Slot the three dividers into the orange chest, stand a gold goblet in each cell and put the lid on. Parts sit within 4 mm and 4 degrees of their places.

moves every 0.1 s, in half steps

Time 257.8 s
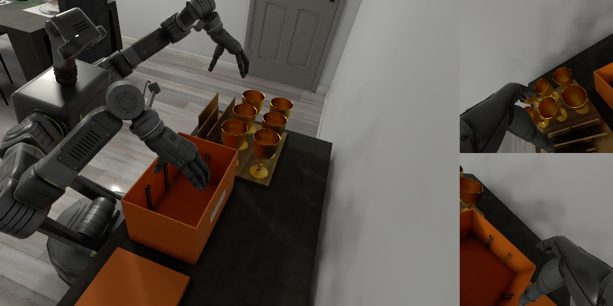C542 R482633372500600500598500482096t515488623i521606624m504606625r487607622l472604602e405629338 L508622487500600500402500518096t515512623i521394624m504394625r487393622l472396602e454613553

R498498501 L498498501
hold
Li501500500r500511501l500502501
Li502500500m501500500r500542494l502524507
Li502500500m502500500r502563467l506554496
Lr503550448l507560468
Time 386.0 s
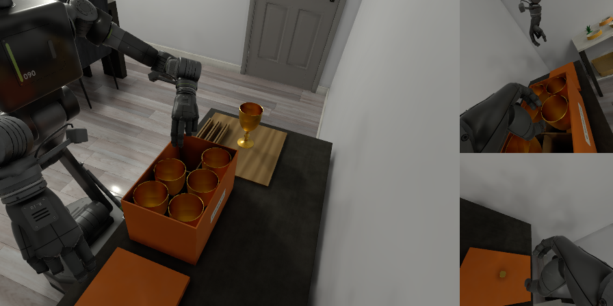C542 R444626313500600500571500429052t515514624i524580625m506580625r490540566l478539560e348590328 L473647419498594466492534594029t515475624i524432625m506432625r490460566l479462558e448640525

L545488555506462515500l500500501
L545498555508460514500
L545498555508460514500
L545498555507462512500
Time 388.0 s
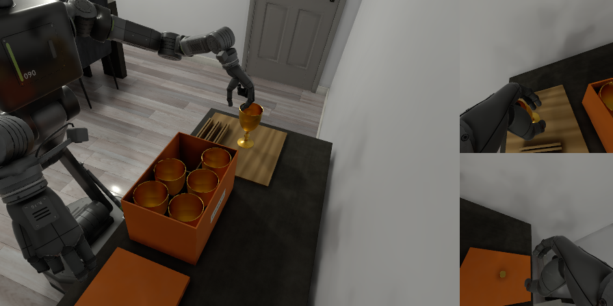C542 R444626313500600500571500429052t515514624i524580625m506580625r490540566l478539560e348590328 L519645472486597480401488510029t515475624i524432625m506432625r490460566l478461559e451625537

L547496554507460512500
L544498553507460512500
L543498553507462512500
L543498553508462514500
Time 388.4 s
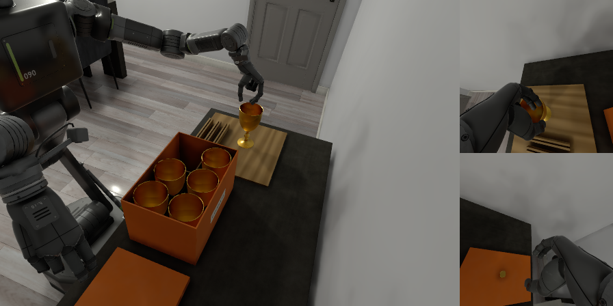C542 R444626313500600500571500429052t515514624i524580625m506580625r490540566l478539560e348590328 L529645483481596480405477480029t515475624i524432625m506432625r490460566l478461559e455621532

L544498553508462514500
L545498555507460512500
L544502553507462512500
L544516553507462512500
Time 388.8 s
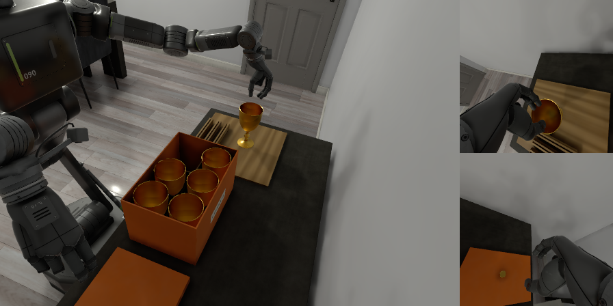C542 R444626313500600500571500429052t515514624i524580625m506580625r490540566l478539560e348590328 L538646494477595479416470454029t515475624i524432625m506432625r490460566l478461559e459614525

L539534546507466512500
L525548533508476508500
L512550517
L501534508502496499500
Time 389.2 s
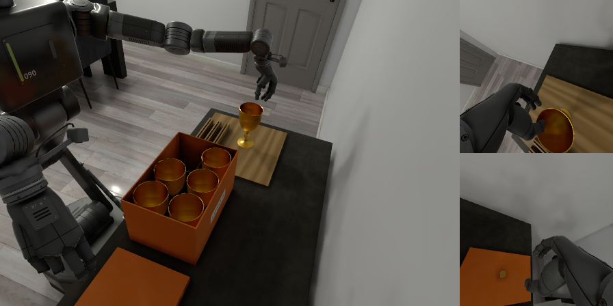C542 R444626313500600500571500429052t515514624i524580625m506580625r490540566l478539560e348590328 L544654501475595479427467440029t515475624i524432625m506432625r490460566l478461559e461609515

hold
hold
hold
hold
hold
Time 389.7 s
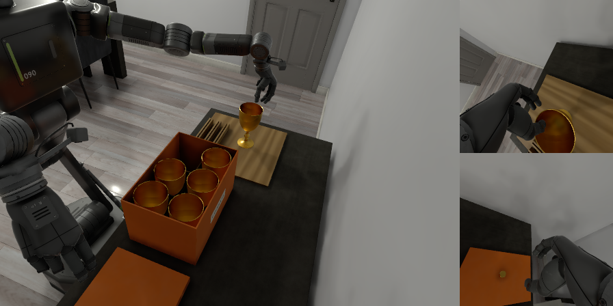C542 R444626313500600500571500429052t515514624i524580625m506580625r490540566l478539560e348590328 L544656501475595479428467439029t515475624i524432625m506432625r490460566l478461559e461610515

L497498499
L497498499
L497498499
hold
hold
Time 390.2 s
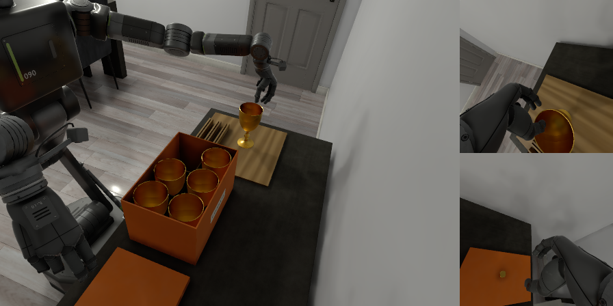C542 R444626313500600500571500429052t515514624i524580625m506580625r490540566l478539560e348590328 L544656501475595479428467439029t515475624i524432625m506432625r490460566l478461559e461609515

L496520500t500496500i500503500m500505500
L494540501
L494548501i500503500m500505500
L496538502t500497500i500503500m500505500
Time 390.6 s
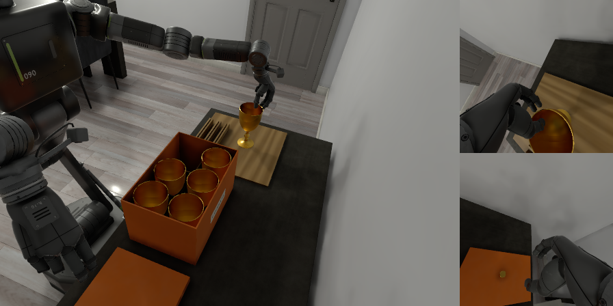C542 R444626313500600500571500429052t515514624i524580625m506580625r490540566l478539560e348590328 L544663500475595479427467439021t515472624i524435625m506437625r490460566l478461559e460613515

L496526502i500503500m500505500
L496516502t500497500i500503500m500505500
Li500503500m500505500
Lt500497500i500503500m500505500
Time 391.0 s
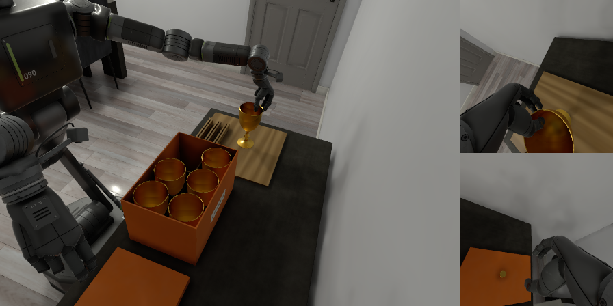C542 R444626313500600500571500429052t515514624i524580625m506580625r490540566l478539560e348590328 L544666500475595479428467439013t515469624i524438625m506443625r490460566l478461559e460614515

Lt500497501i500504501m500505500
Lt500497501m500500499
Lt500496500i500505500m500499500
Lt500494500i500507500m500498500
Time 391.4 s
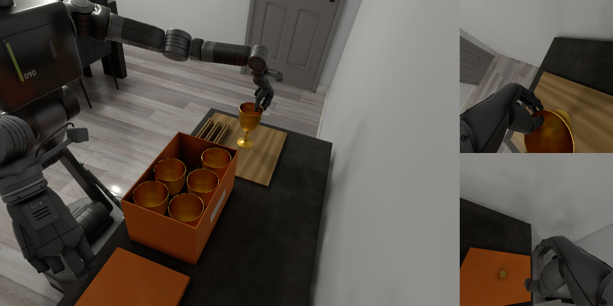C542 R444626313500600500571500429052t515514624i524580625m506580625r490540566l478539560e348590328 L544666501475595479427468439006t515465625i524444626m506444625r490460566l478461559e460614515

Lt500494500i500506500
Lt500495500i499502499
Lt500498499i499503499m500501500
Lt501484494i497511496m500507497r500500499l501499499
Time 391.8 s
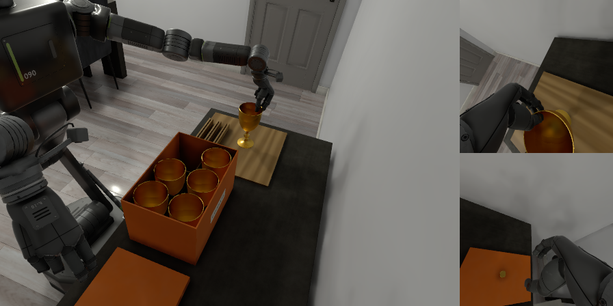C542 R444626313500600500571500429052t515514624i524580625m506580625r490540566l478539560e348590328 L544666500475595479428468439001t515461625i524446626m506445625r490460566l478461559e460614515

Lt504471485i496518492m499514492r500500497l501499498
Lt506461477i494523488m498518489l501499497
Lt505464480i493519491m498516491r500500497
Lt505471486i493512495m498513493r500500497l500500498
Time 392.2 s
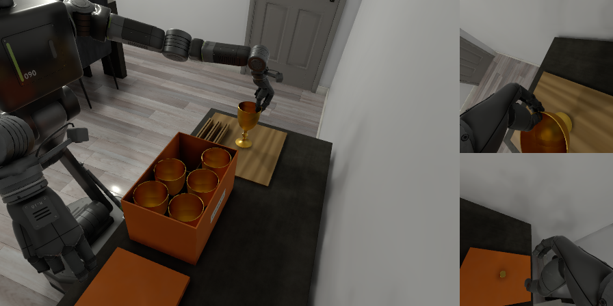C542 R444626313500600500571500429052t515514624i524580625m506580625r490540566l478539560e348590328 L544667500475595479427468439000t514459624i525450625m507446624r490460563l479460556e460615515

Lt506473487m498512494r500500497l500500498
Lr500500497l500500498
Li498515493l502502499
hold
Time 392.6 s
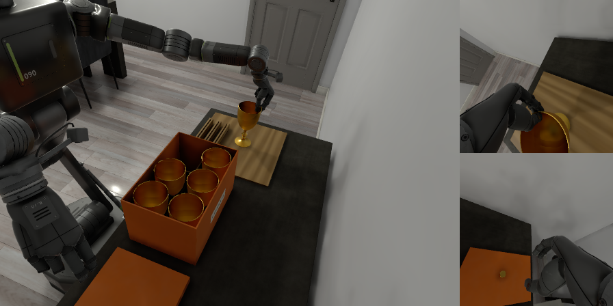C542 R444626313500600500571500429052t515514624i524580625m506580625r490540566l478539560e348590328 L544666501475595479427468439000t513459624i525450625m507446624r491460559l480461554e460615515

hold
Li494511494
Li493510495
Lm497512493
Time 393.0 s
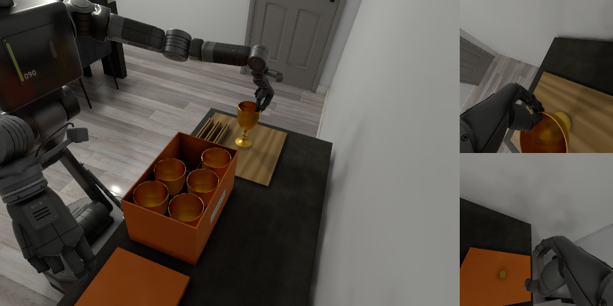C542 R444626313500600500571500429052t515514624i524580625m506580625r490540566l478539560e348590328 L544666501475595479427468439000t513459624i524450625m508446624r491460559l480462554e460615515

hold
hold
hold
hold
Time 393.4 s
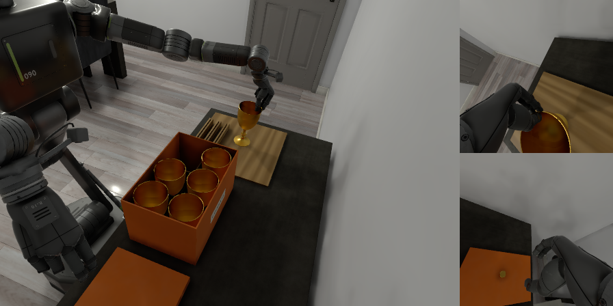C542 R444626313500600500571500429052t515514624i524580625m506580625r490540566l478539560e348590328 L544666500475595479427468439000t512459624i521449625m503447624r491460559l480462554e460615515

hold
hold
L494496502
hold
hold
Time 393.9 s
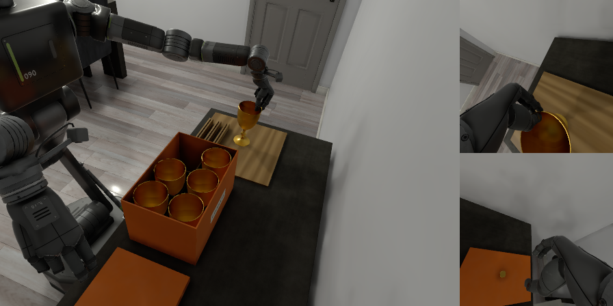C542 R444626313500600500571500429052t515514624i524580625m506580625r490540566l478539560e348590328 L544666501475595479427468439000t512459624i521449625m503447624r491460559l480462554e460615515

hold
L496476502
L496454502
L498428501
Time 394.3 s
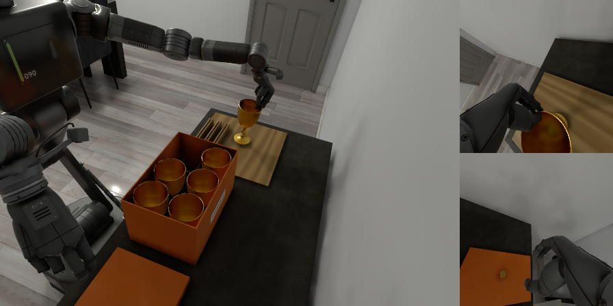C542 R444626313500600500571500429052t515514624i524580625m506580625r490540566l478539560e348590328 L544663501475595479427468439000t512459624i521448625m503447624r491460559l480462554e460614516

L497412499500502500500
L493396494500504500500
L487388490498508501500
L481384482498514501500e506448504
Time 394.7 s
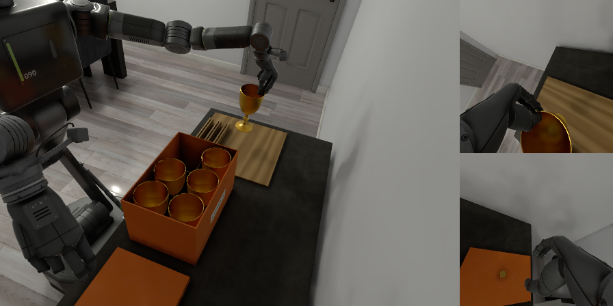C542 R444626313500600500571500429052t515514624i524580625m506580625r490540566l478539560e348590328 L543644500475595480426468441000t512459624i521448625m503447624r491460559l480462554e461606517

L475386472498520501500
L465398459498528501500
L457410447498534501500
L453430442498538501500
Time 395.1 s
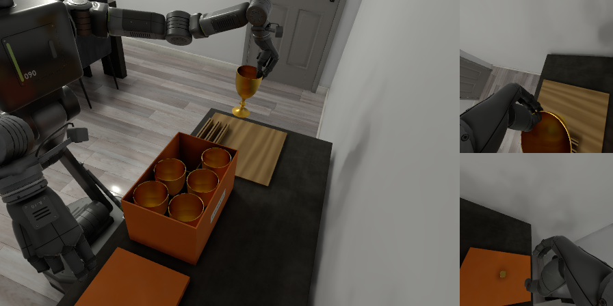C542 R444626313500600500571500429052t515514624i524580625m506580625r490540566l478539560e348590328 L537624492472595484417468455000t512459624i521448625m503447624r491460559l480462554e462600518

L452448438498540501500
L452464440498540501500
L452474440498540501500
L451482441496540502500
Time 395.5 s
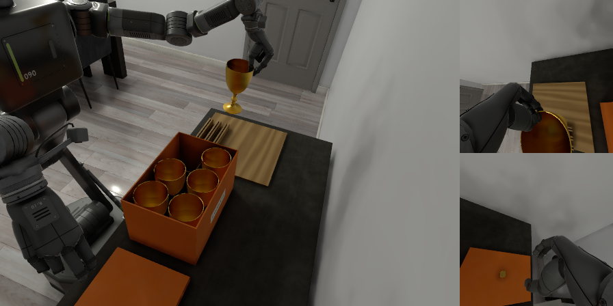C542 R444626313500600500571500429052t515514624i524580625m506580625r490540566l478539560e348590328 L528616480469595491407468480000t512459624i521448625m503447624r491460559l480462554e462601517

L451488441496540502500
L452492440496540500500
L452496440497540499500e500504496
L452496440498540501500e499492503
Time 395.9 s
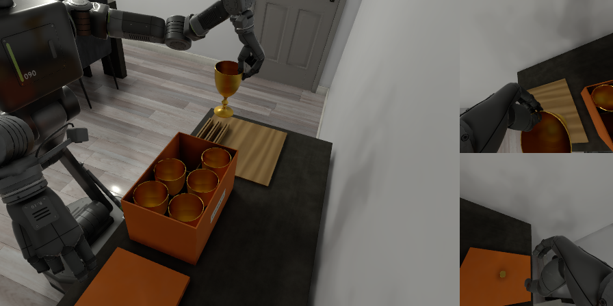C542 R444626313500600500571500429052t515514624i524580625m506580625r490540566l478539560e348590328 L519615468468595498405468507000t512459624i521448625m503447624r491460559l480462554e462603516

L451496441498540501500e501486502
L451496443498538501500e500490496
L451498441498540501500e501492491
L452496440496540502500e500492489
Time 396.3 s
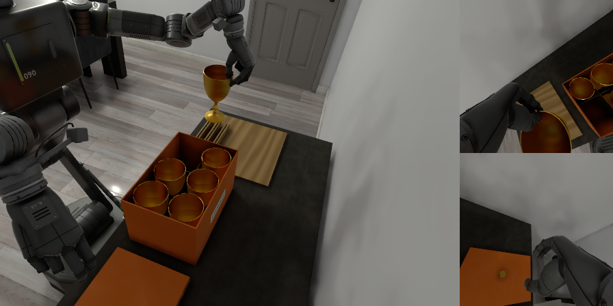C542 R444626313500600500571500429052t515514624i524580625m506580625r490540566l478539560e348590328 L510615458469595505410469529000t512459624i521448625m503447624r491460559l480462554e462601516

L452496440496540502500e502492480
L451496441497540499500
L451496441497540499500
L451498441498538501500
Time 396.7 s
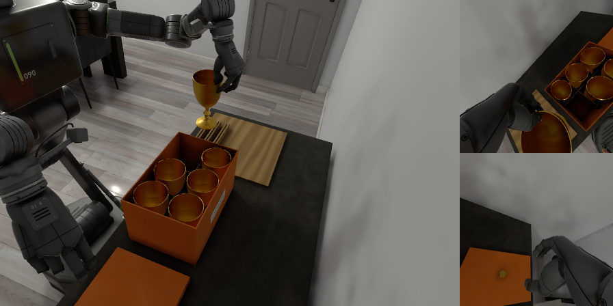C542 R444626313500600500571500429052t515514624i524580625m506580625r490540566l478539560e348590328 L500615444472595513423470556000t512459624i521448625m503447624r491460559l480462554e462601511

L451496441498540501500
L451498441498540501500
L451498441497540499500
L447502438497540499500
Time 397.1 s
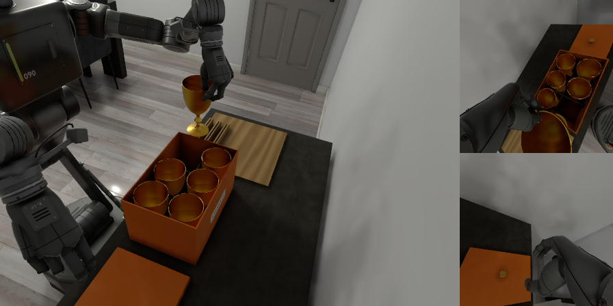C542 R444626313500600500571500429052t515514624i524580625m506580625r490540566l478539560e348590328 L492615434476595518439470573000t512459624i521448625m503447624r491460559l480462554e462602503

L446504436497538499500
L452506444498532501500
L462504458498524501500
L480502478498514501500
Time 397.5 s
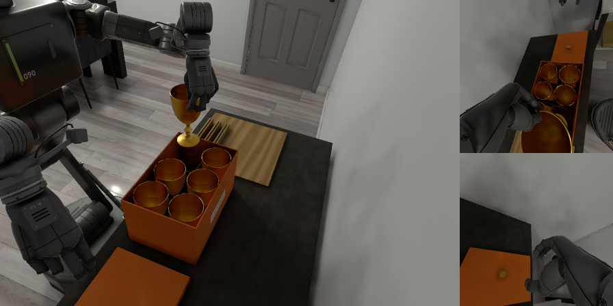C542 R444626313500600500571500429052t515514624i524580625m506580625r490540566l478539560e348590328 L482617421481596522460472587000t512459624i521448625m503447624r491460559l480462554e461603495

hold
hold
hold
hold
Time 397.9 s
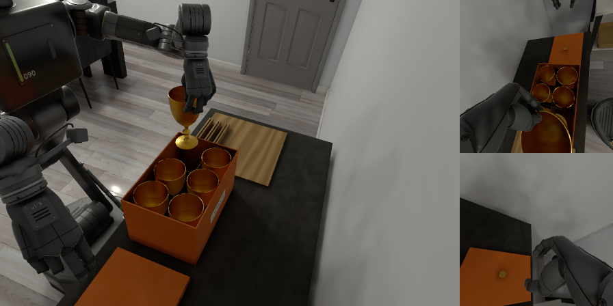C542 R444626313500600500571500429052t515514624i524580625m506580625r490540566l478539560e348590328 L481617420482596522462472588000t512459624i521448625m503447624r491460559l480462554e461603494

L497496503
L497500503
L500524504503500501500
L500552504
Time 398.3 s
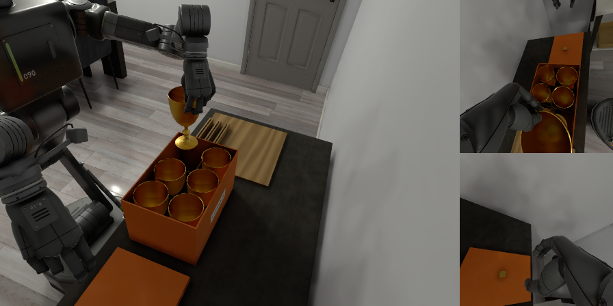C542 R444626313500600500571500429052t515514624i524580625m506580625r490540566l478539560e348590328 L481619420482596523462472588000t512459624i521448625m503447624r491460559l480462554e461604495

L500580504502500504500
L500594504
L501604506e492554523
L500606504
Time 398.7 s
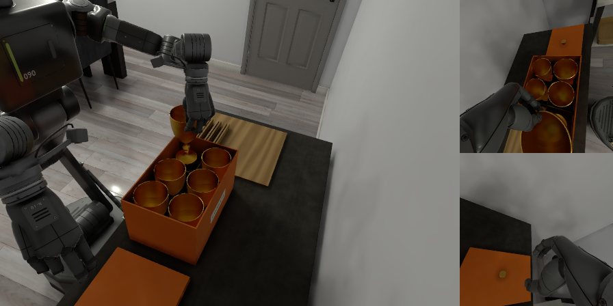C542 R444626313500600500571500429052t515514624i524580625m506580625r490540566l478539560e348590328 L481634420480595523462471588000t512459624i521448625m503447624r491460559l480462554e460614498

L497600503
L497590503
L498580501
L499570503
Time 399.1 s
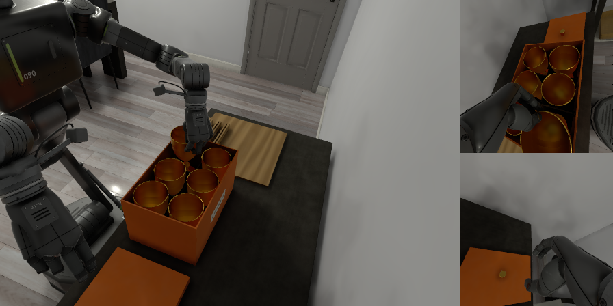C542 R444626313500600500571500429052t515514624i524580625m506580625r490540566l478539560e348590328 L481654420480595523462471588000t512459624i521448625m503447624r491460559l480462554e457624501

L499558503
L499548503
L499528503
hold
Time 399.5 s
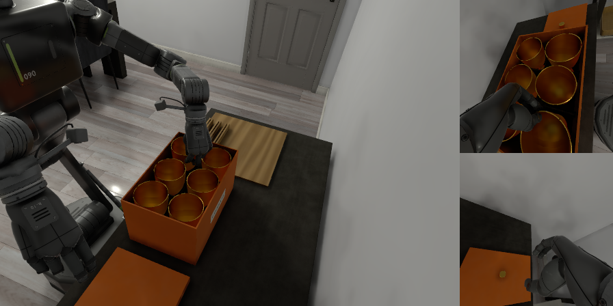C542 R444626313500600500571500429052t515514624i524580625m506580625r490540566l478539560e348590328 L481666420480595523462471588000t512459624i521448625m503447624r491460559l480462554e455629502

hold
L499496503
hold
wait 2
L502498504
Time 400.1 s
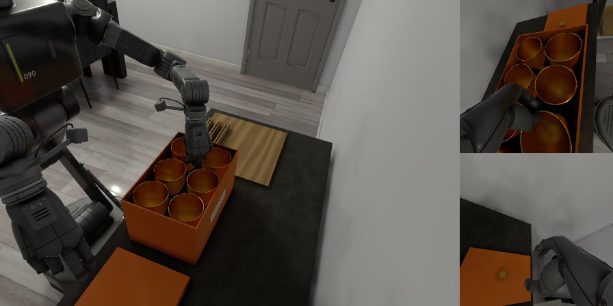C542 R444626313500600500571500429052t515514624i524580625m506580625r490540566l478539560e348590328 L481667420480595523462471588000t512459624i521448625m503447624r491460559l480462554e455629502

hold
hold
hold
L498500505
L496502506498500501500
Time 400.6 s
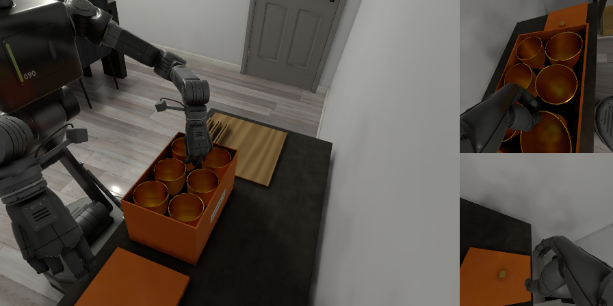C542 R444626313500600500571500429052t515514624i524580625m506580625r490540566l478539560e348590328 L481667420480595523462471588000t512459624i521448625m503447624r491460559l480462554e455629502

L498502505
hold
hold
Lt500510500i500492501m499492499l499500500
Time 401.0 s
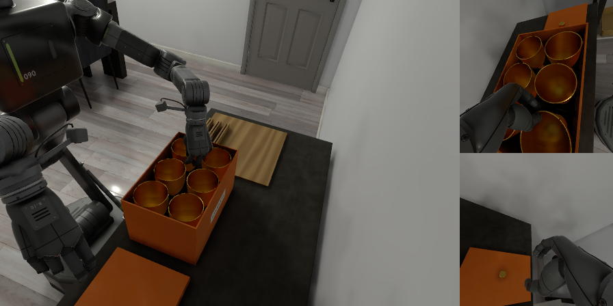C542 R444626313500600500571500429052t515514624i524580625m506580625r490540566l478539560e348590328 L481668421480595522462472588000t512459624i521448625m503447624r491460559l480462554e455630503

Lt500516499i499492501m500492499
Lt500515499i499492501m500492499
L498500505t499512500i500492500m500492500
Lt500501501i501495500m500497502
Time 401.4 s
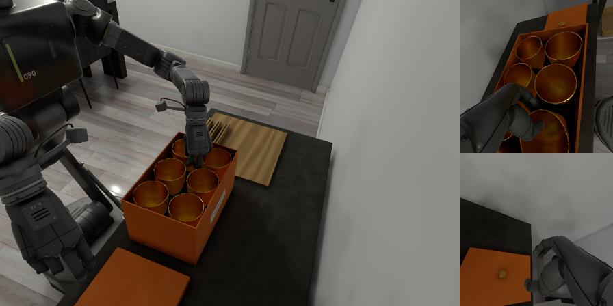C542 R444626313500600500571500429052t515514624i524580625m506580625r490540566l478539560e348590328 L481667420480595522462471588019t512473623i521440626m503439622r491460559l479462554e455629503

Lt501496501i501498499m501499502
Lm501501502
Lt501496500
Lm501500501
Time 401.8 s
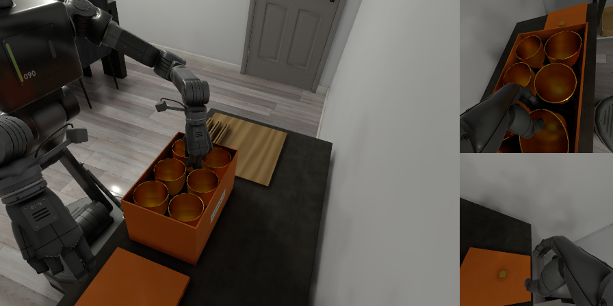C542 R444626313500600500571500429052t515514624i524580625m506580625r490540566l478539560e348590328 L481668421480595522462471588018t513470624i522437625m504436625r491460559l479462554e455630503

hold
hold
R502526504 L499470503
R505556502 L499440503
R508590499 L501410502
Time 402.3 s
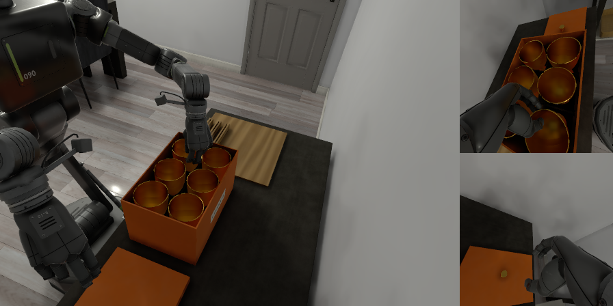C542 R445633313500600500571500429052t515514624i524580625m506580625r490540566l478539560e348592328 L481660421480595522462471588018t513470624i522437625m504436625r491460559l479462554e456627503

R510606498 L501396508500498500500
R511618500 L510398533498488496500e518454521
R511618500 L516418563497478493500e512468554
R512616502500502500500 L525450587495470489500e504486581
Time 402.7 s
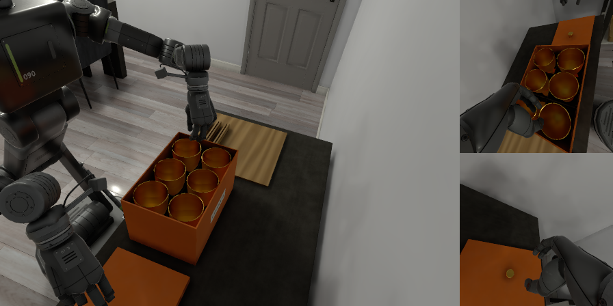C542 R447654312500600500571500429052t515514624i524580625m506580625r490540566l478539560e350600328 L483644426481596520455473585018t513470624i522437625m504436625r491460559l479462554e459619507

R510614502 L527478597493466488500
R507616501 L529496603493464488500
R502614499 L529498603494464487500
R500592500 L528498601494464487500
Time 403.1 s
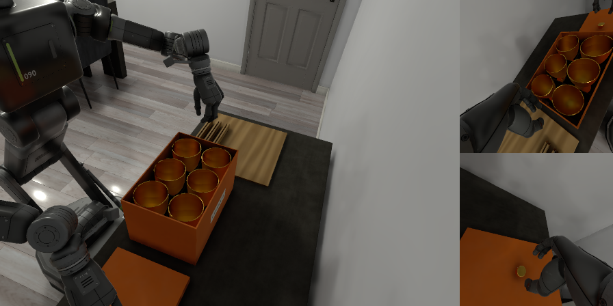C542 R449680312499600500570501429052t515514624i524580625m506580625r490540566l478539560e354609330 L490642448487599510432483571018t513470624i522437625m504436625r491460559l479462554e457620526

R498566501 L528498601494464487500
R499534503 L528498601494462487500
L528498601494462487500
L528498601494464487500
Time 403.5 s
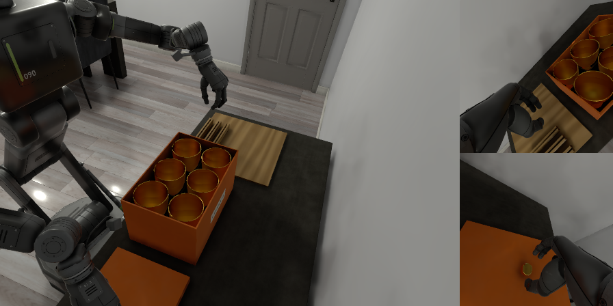C542 R449687312500600500570500429052t515514624i524580625m506580625r490540566l478539560e356613332 L496641467494600503414493551018t513470624i522437625m504436625r491460559l479462554e450620544

L527498597495466489500
L521498580496472491500
L516498558497478493500
L508498529498488494500
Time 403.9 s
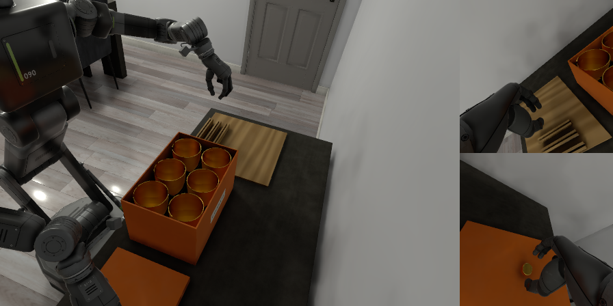C542 R449687312500600500570500429052t515514624i524580625m506580625r490540566l478539560e356613332 L500641481499600500407499536018t513470624i522437625m504436625r491460559l479462554e443618556

hold
L498498501
hold
hold
R499518498t500506500i500495500m500495500
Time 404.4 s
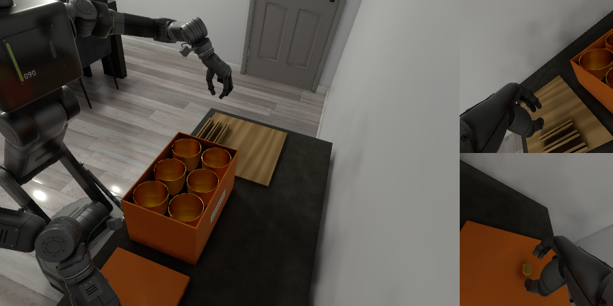C542 R449687312500600500570500429051t515514624i524580625m506580625r490540566l478539560e356613332 L501642482500600500406500534018t513470624i522437625m504436625r491460559l479462554e443618557

R498538496499498498500
R499546498t500506500i500495500m500495500
R498538501t500504500i500495500m500495500
R498524501t500504500i500495500m500495500
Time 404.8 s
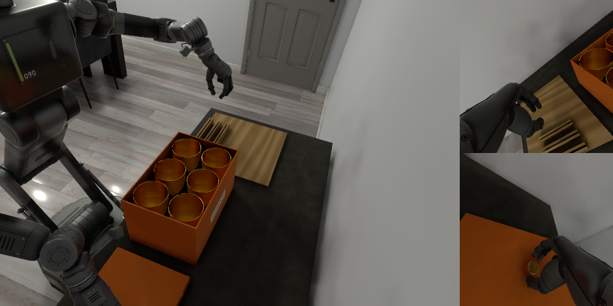C542 R449695312500600500571500429039t515520624i524574625m506574625r490540566l478539560e357617333 L501642482500600500406500535018t513470624i522437625m504436625r491460559l479462554e443618557

R498514501i500495500m500495500
Rt500504500i500495500m500495500
Rt500504500i500495500m500495500
Rt500504500i500495500m500495500
